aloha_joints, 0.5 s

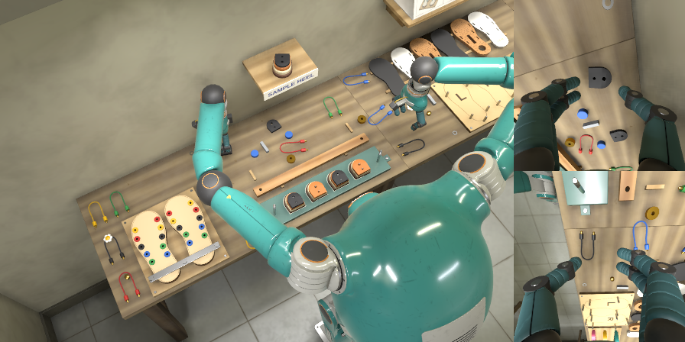R joints 76 91 -48 129 98 -91 57, 376 -297 145, 0 -2 -100, 100 3 0, 51, tips 0 -35 145, 12 33 147, -12 33 147. L joints 94 44 -65 55 -96 90 10, 636 220 60, -2 0 -100, 94 -34 -2, 55, tips 0 37 146, 12 -35 147, -12 -36 147. Torso joints 434. Base. Camera -216 453 1475, 44 -17 -88, -46 -88 -6
[1.638, 0.770, -1.136, 0.959, -1.683, 1.569, 0.182, 0.44, 0.000, 0.037, 0.146, 0.012, -0.035, 0.147, -0.012, -0.036, 0.147, 1.324, 1.594, -0.831, 2.255, 1.716, -1.582, 0.996, 0.40, 0.000, -0.035, 0.145, 0.012, 0.033, 0.147, -0.012, 0.033, 0.147, 0.434, 0.000, 0.000, 0.000]

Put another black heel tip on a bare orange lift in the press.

[1.599, 0.748, -1.148, 0.936, -1.702, 1.515, 0.185, 0.44, 0.000, 0.037, 0.146, 0.012, -0.036, 0.147, -0.012, -0.036, 0.147, 1.324, 1.594, -0.831, 2.255, 1.716, -1.582, 0.996, 0.41, 0.000, -0.035, 0.146, 0.012, 0.034, 0.147, -0.012, 0.033, 0.147, 0.434, 0.000, 0.000, 0.000]
